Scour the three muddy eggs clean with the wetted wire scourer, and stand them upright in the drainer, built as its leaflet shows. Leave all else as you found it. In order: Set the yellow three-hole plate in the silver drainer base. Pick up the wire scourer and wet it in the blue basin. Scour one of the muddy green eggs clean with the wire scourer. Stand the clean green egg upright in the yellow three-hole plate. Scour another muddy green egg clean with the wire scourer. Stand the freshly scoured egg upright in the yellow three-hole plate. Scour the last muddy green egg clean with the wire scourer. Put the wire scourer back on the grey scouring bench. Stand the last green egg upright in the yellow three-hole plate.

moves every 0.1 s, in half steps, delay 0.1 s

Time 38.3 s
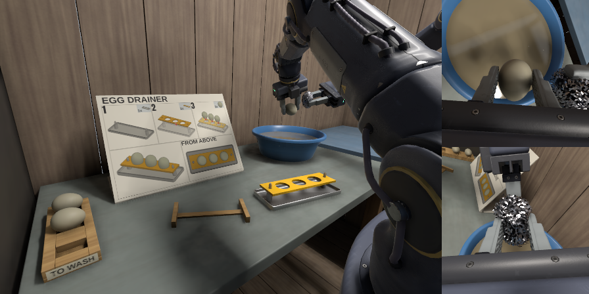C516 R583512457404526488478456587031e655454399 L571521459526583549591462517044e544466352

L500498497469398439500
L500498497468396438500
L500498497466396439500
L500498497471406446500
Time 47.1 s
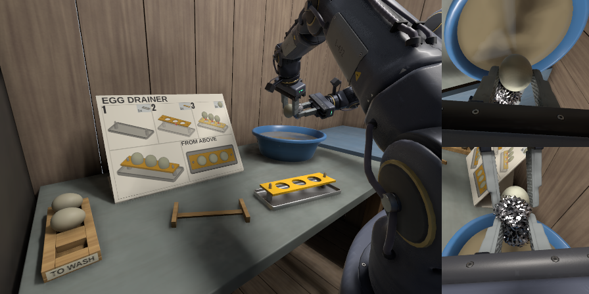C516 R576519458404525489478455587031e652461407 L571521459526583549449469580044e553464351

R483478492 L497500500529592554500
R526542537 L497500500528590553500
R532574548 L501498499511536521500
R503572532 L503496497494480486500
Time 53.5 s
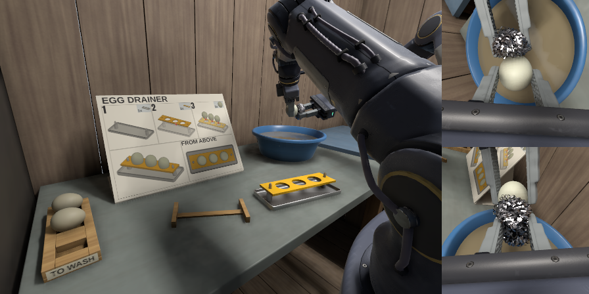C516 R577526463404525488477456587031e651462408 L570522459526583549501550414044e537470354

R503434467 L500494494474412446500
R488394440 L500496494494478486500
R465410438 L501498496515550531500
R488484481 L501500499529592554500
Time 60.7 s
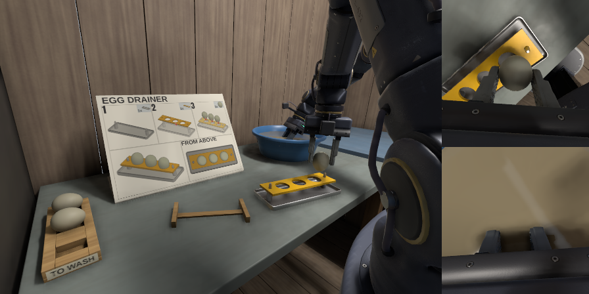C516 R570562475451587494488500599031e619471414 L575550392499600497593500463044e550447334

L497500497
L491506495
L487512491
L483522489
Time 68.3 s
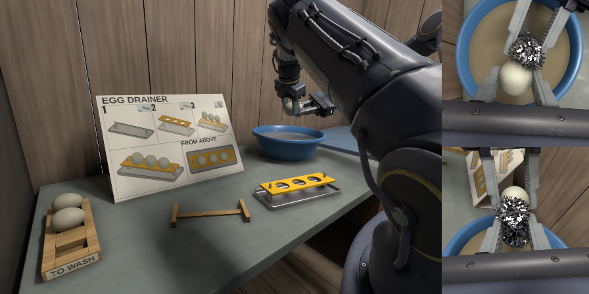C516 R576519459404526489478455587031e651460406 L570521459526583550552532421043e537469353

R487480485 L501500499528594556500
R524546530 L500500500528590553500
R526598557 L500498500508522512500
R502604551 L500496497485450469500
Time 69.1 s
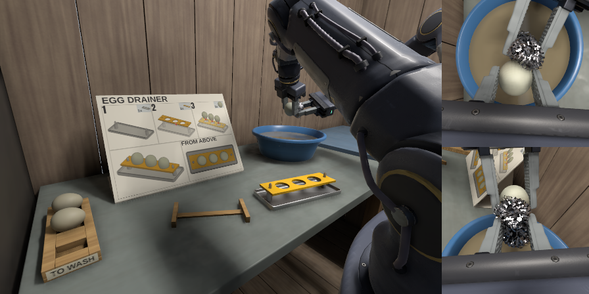C516 R576518459404526489478455587031e651460406 L570521459526583550551532420043e537468353

R485482486 L500500500528592556500
R525544529 L500500500529590554500
R532574545 L500500500512538522500
R507570537 L501496496495480487500
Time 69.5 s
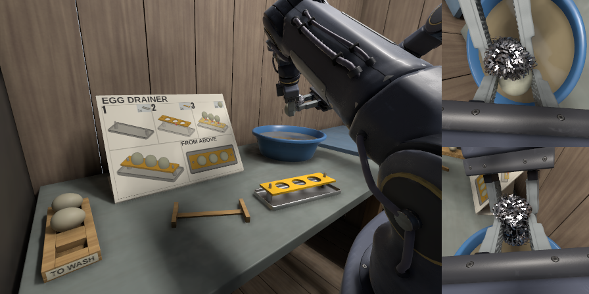C516 R575517458404526488478455587031e652456402 L570522459526583549489553416042e535471354

R488564527 L500494494485446467500
R488556519 L501494496485448467500
R496516502 L500498497497488492500
R505468483 L500498497509530519500
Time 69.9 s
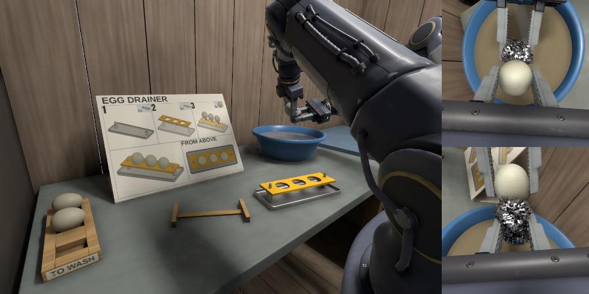C516 R574529464404526488477455587031e650465411 L571521459527583550525544414042e536469353

R510438471 L498498496518556533500
R507432466 L501498496515550531500
R481428455 L500502497499496499500e496510504
R463430452 L503500497480438463500e506502503
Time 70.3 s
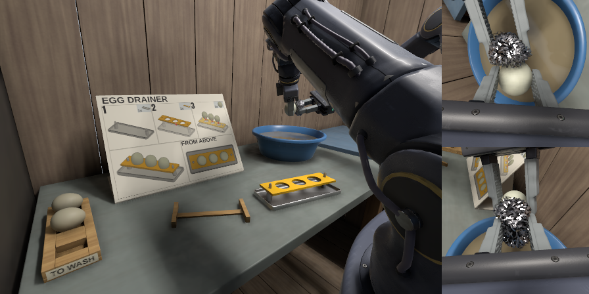C516 R576518458404526489478455587031e652459405 L570521459526583550489553416042e535470353

R488482483 L500498497471406443500
R525548529 L500496497474414449500
R526598557 L500498500494478486500
R501602550 L501496499518552530500
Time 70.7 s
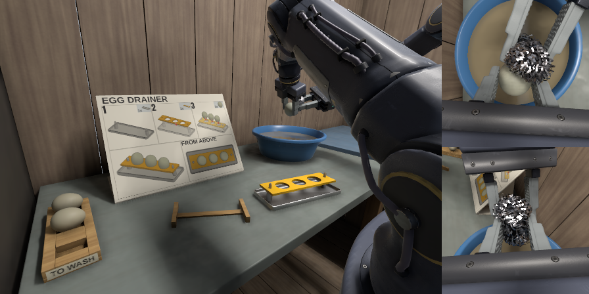C516 R575518458404526488478455586031e652456402 L570522459526583549552532420043e537469353

R498542517 L498496496529592554500
R509462481 L500496494528588553500
R497404451 L500496494508522512500
R474404440 L501498496485448469500
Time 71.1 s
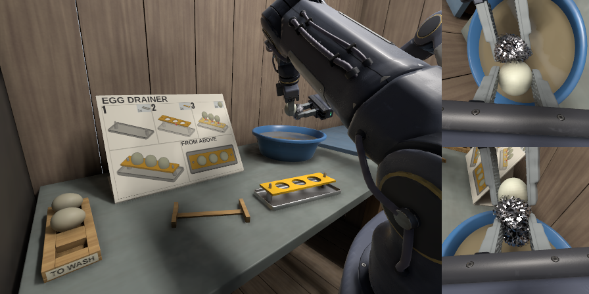C516 R576522460404526488478455587031e651462408 L570521459526583550491553416042e534471353

R488474481 L500498497471408443500
R517560532 L501498499472412447500
R514604556 L500500500494478486500
R486594542 L504496498517550529500
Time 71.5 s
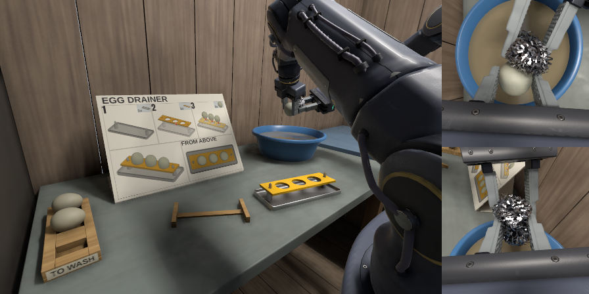C516 R576521460404526488477455587031e652458404 L570522459526583550551532420043e537469353

R487546518 L500494494529592554500
R507492495 L500496494528588553500
R513430466 L498498496508522512500
R504402449 L500500497485448469500
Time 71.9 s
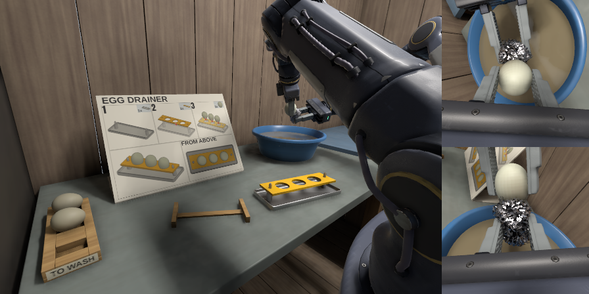C516 R575527463404526488477455587031e650465410 L571521459526583550491553416042e535470353

R498468482 L500498497471406443500
R498562528 L503498497472408444500
R493590543 L500500503488462478500
R482554522 L501498499506520511500
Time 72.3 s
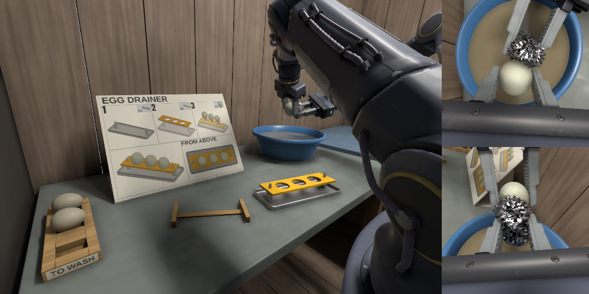C516 R575526462404526488477455587031e651461407 L570522459526583550553531421043e537469353

R476522502 L500496494517554532500
R481512496 L498494493517550529500
R501486490 L501498496500498497500
R519462485 L500500497482440464500
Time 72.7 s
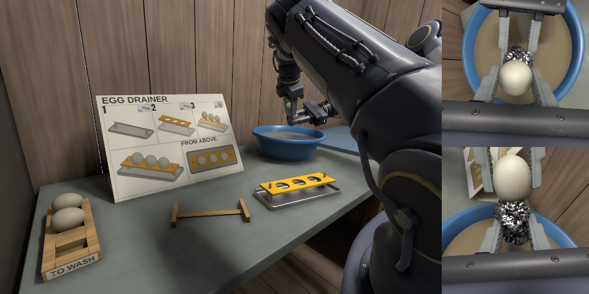C516 R572531464404526488477455587031e649467412 L570521459526583550522545413042e536469353

R508484494 L501498496472414447500
R486520506 L500500497474416449500
R490510502 L500500500474416449500
R509476490 L501498499474418452500
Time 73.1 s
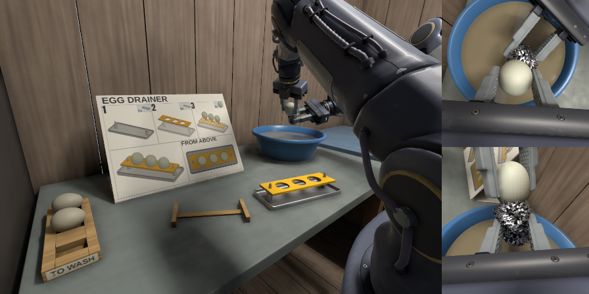C516 R572530464404526488477455587031e650466411 L570522459526583550578513438043e538468353

R504486493 L503494494474420452500
R486520503 L501498496474420452500
R492510500e486508509 L497502500475418450500
R509478490e498484487 L500500500475418450500
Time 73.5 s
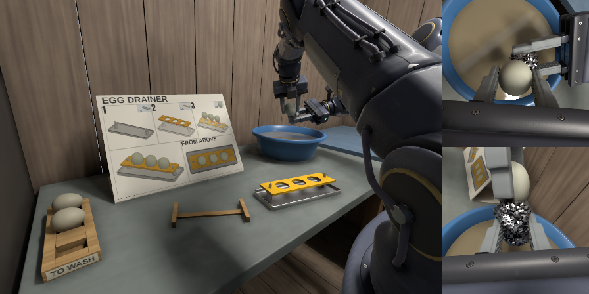C516 R572530464404526488477455587031e650466411 L570521459526583549596474492043e541467352

R502488491 L500494494477420451500
R486520503 L501498496474420452500
R492508500 L501500499474420452500
R511476491 L501500499474418452500
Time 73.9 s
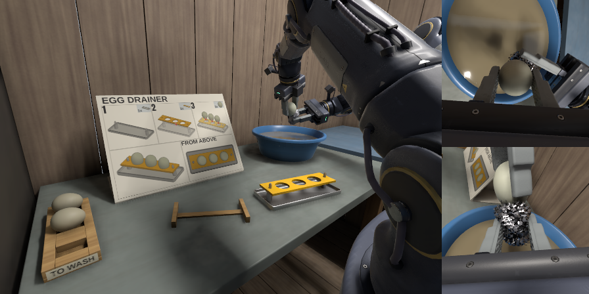C516 R572530464404526488477455587031e649466411 L570521459526583549570448549043e544465352

R504488493 L501496496477420451500
R486522503 L501498496477420451500
R489514500 L497500500475418450500
R509480490 L500498500477424454500
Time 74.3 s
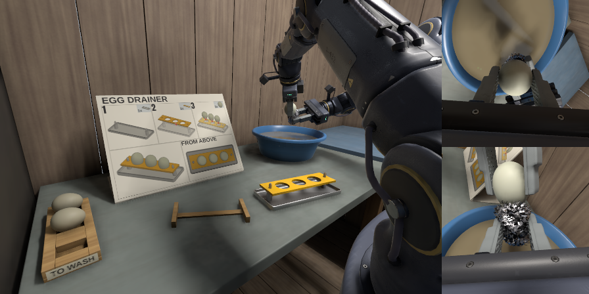C516 R572530464404526488477455587031e649466411 L570521459526583550511446584043e547464351

R515470487 L501496496486452471500
R507484490 L501498496494480489500
hold
hold
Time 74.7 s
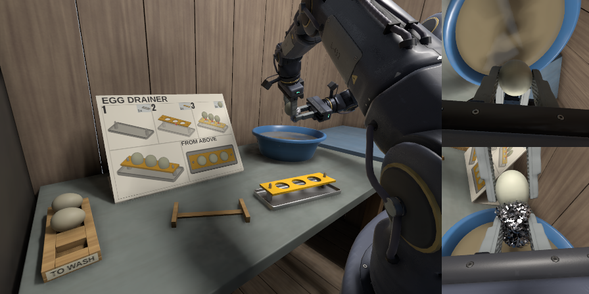C516 R574526462404526489478455587031e650463409 L571521458526583550477456587042e550464351

hold
R505474486 L500498497491470481500
R507448471 L500498497485448467500
R490418452 L500498497495484490500
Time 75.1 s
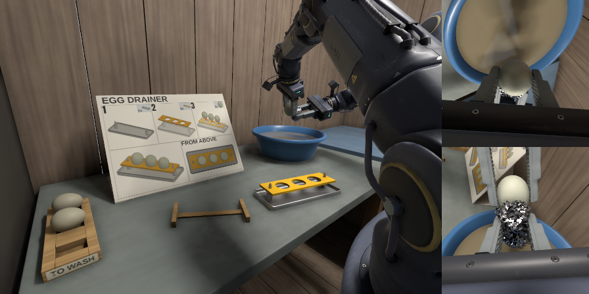C516 R575523461404526489478455587031e650462408 L570521459526583549462462584042e550464351

R470416447 L503498497514542526500
R489476485 L501500499527582550500
R523552534 L500498497527584550500
R519604559 L500500500508522512500
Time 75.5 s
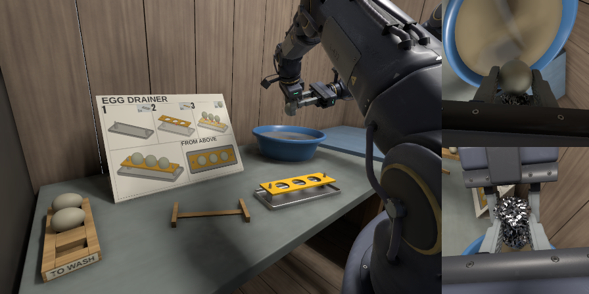C516 R573514456404526488477455586031e651454400 L570521458526583550497449586042e549464351

R495602547 L501496499485450469500
R493520502 L501496496471408443500e511500502
R508428461 L500494494472410444500
R490386437 L498496493495480487500
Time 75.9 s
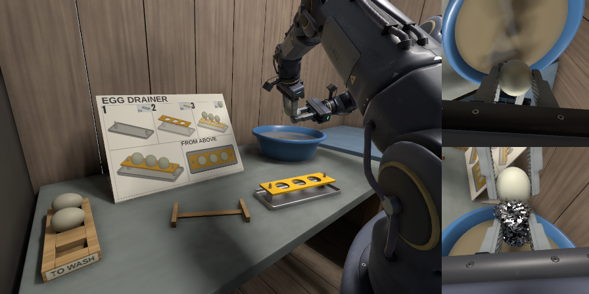C516 R575525462404526488478455587031e650465410 L571522459527583549458464583043e550464351

R464410442 L501498496517552532500
R485480486 L499502499528592556500
R524548533 L500500500528588553500
R526602560 L500498500508522512500
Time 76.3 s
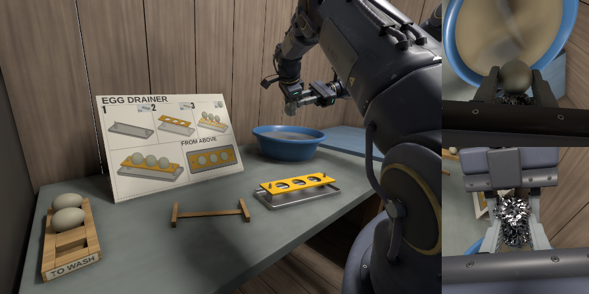C516 R573513455404526488477455586031e651453399 L570521458526583549496450586042e549464352

R502606551 L503496497485448469500
R495526506 L501494496472408444500
R504436463 L500494494474412446500
R488390437 L498496493494478486500
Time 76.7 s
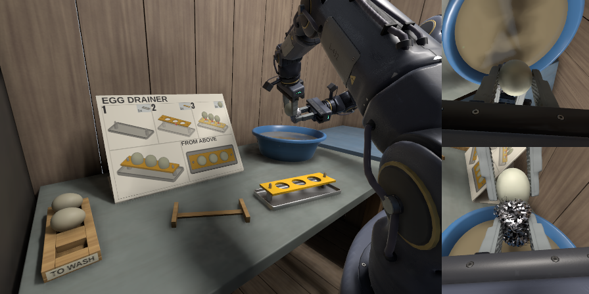C516 R575525462404526488478455587031e650464410 L571521459526583550458463583043e550464351

R464412442 L501500496517552532500
R484476485 L500502500529594557500
R524542530 L500500500529592554500
R530576547 L499498499512538522500
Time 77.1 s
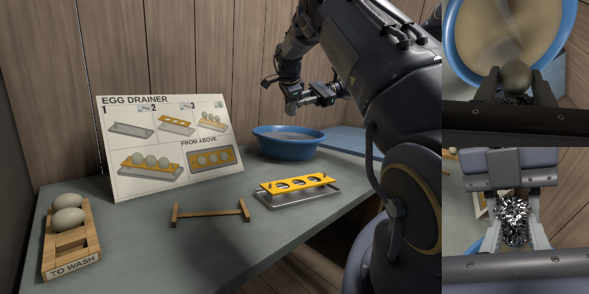C516 R573513455404526488477455586031e651453399 L570521459526583550497449586042e549464352

R507572537 L501496496494480486500
R488564525 L500494494483446468500
R487556520 L501496496483448468500
R496514502 L503496497497488492500
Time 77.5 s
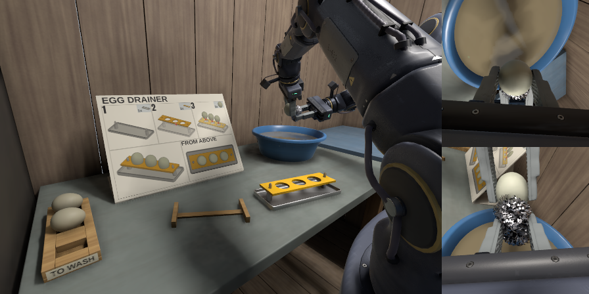C516 R574528463404526488477455587031e650464409 L570521459526583550482454587042e549464351

R505464483 L500498497511530518500
R512434470 L497496494518554533500
R506430464 L498500496515550531500
R481422453 L501502499499498499500
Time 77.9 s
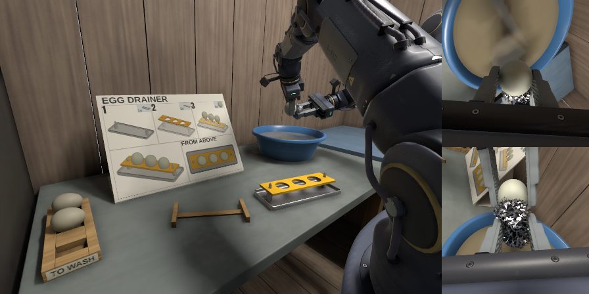C516 R576521460404526489478455587031e651461407 L570521458526583550505447585042e548464351

R463428449 L501500499480438463500
R488480481 L501498496471404443500
R527548527 L500496497475412447500
R526602557 L500498500494478486500
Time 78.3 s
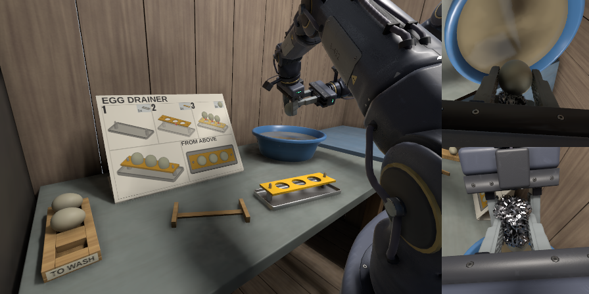C516 R573513455404526488477455586031e651453399 L570521458526583549459463583043e550464352

R499604554 L501496499515552531500
R496540519 L498496496531594555500
R508454480 L500494494529588551500
R492400447 L500496492508522512500
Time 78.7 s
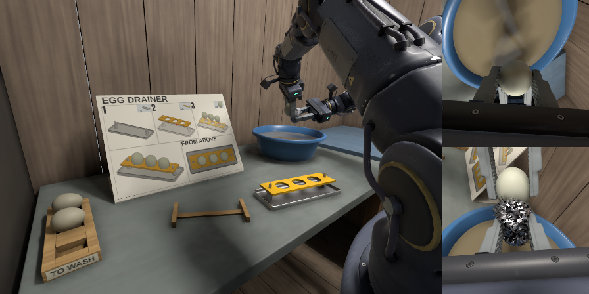C516 R575526463404526488477456587031e650465410 L570522459526583550497449586042e549464351

R469404439 L501498496485450469500
R488476478 L501500499471408443500
R521556530 L501500499471410446500
R518604557 L500500500491476486500
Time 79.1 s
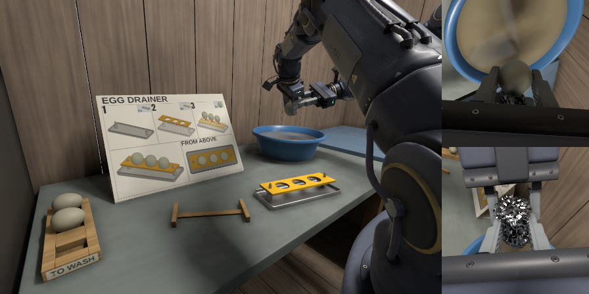C516 R573515456404526489477455586031e651454400 L570521458527583550459463583042e550464351

R486594544 L501496499517552532500
R487548520 L498494496531592555500
R506492497 L500494494529588551500
R511428464 L501496496508524512500
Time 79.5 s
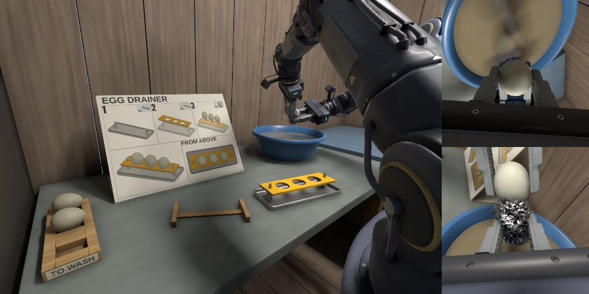C516 R574529464404526488477455587031e650466411 L570521459526583550496449586042e549464351

R499400445 L500500494485450469500
R496470480 L501500496471410446500
R500566530 L501500499472412447500
R491598546 L500500503492476485500
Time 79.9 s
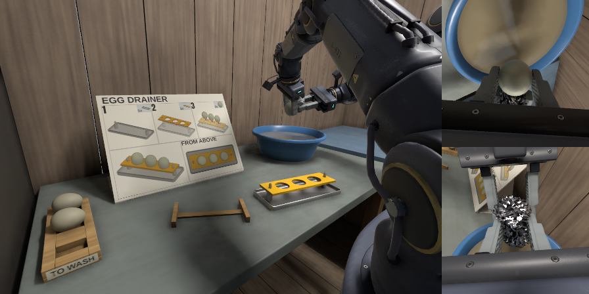C516 R575519458404526489478455586031e652457403 L570521458526583550460463584042e550464351

R474564525 L503496500515544525500
R475522504 L498494493518552530500
R489508498
hold
